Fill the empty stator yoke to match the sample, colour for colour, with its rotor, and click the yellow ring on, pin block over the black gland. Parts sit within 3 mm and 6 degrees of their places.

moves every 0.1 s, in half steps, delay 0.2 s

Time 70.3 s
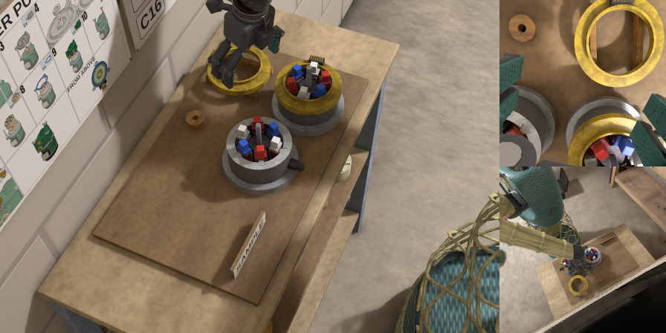C555 R489743485492599509574500567112e573606524

R495544541490512491500
R499540516493510493500
R501528504495506497500
R502514500
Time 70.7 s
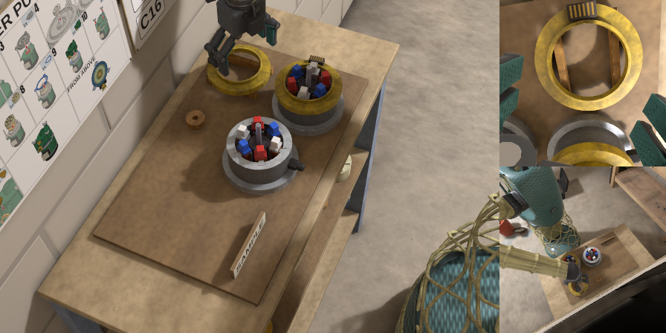C555 R488751495499600501579500561112e572614534

hold
R500500498
hold
R500500498
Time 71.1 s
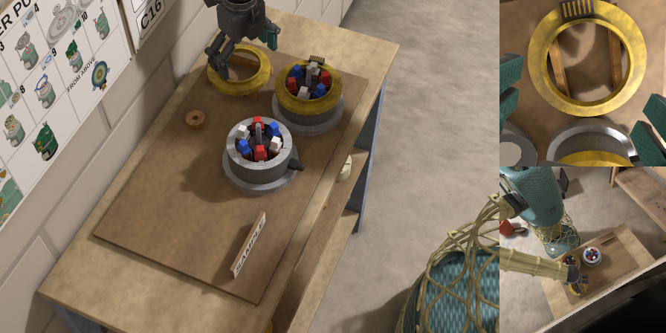C555 R489754495499600500580500560112e570616535

hold
R498502500500500498500
R495508505e493512509
R490518512500502500500e489516508
R487526518500504500500e485518505
R488528516500504500500e485518505
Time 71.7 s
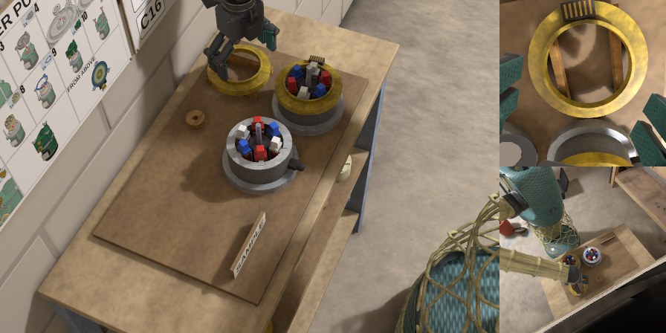C555 R488755495500600500580500560112e570618536

R491528510e486516502
R497522505e490512500
R498514502
R500508500
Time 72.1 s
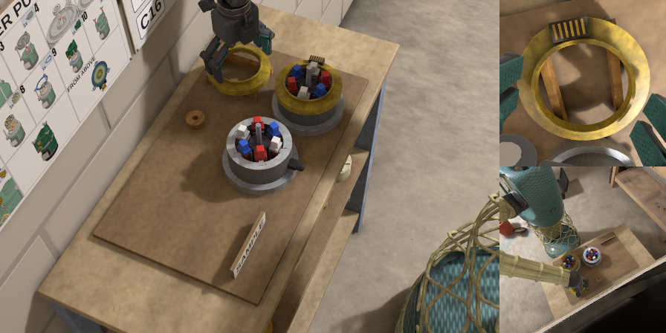C555 R485761499500600500581500558112e566622536

hold
hold
R502498498500500500480
hold
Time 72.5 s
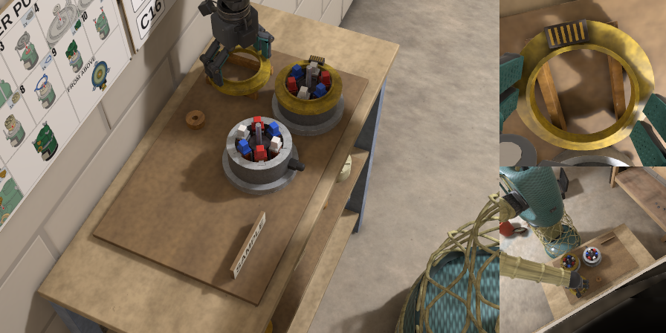C555 R485763499500600500581500558112e565623536

hold
hold
hold
R500500500
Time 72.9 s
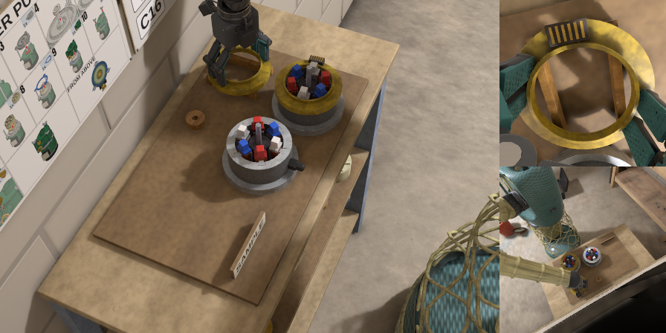C555 R486763499500600500581500558099e565622536

R500500500500500500490
hold
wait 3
R500492500
R500482498500498500500
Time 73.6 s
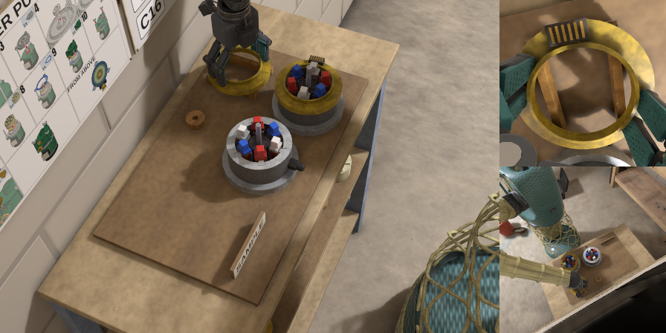C555 R485763499500600500581500558099e565622536

R501460494500490500500
R502440488500482500500e530480511
R506428473500474500500e532478511
R507428458500468500500e527478504
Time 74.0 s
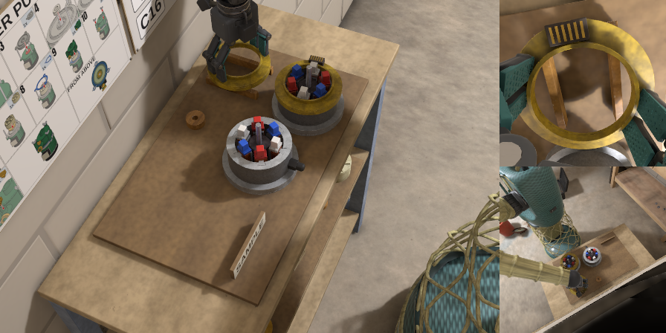C555 R486755498500600500577500564099e569620537

R509436442502466500500e517480493
R512450429500464500500
R513462419500464498500
R512470415500466498500
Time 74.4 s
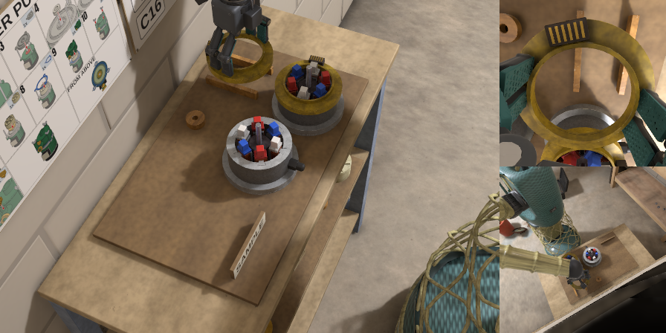C555 R487742488500600500561500579099e573616537

R514474413500466500500e486490474
R516476412498466500500e484496478
R516484412498466500500e479498471
R513492411500466500500e472500466
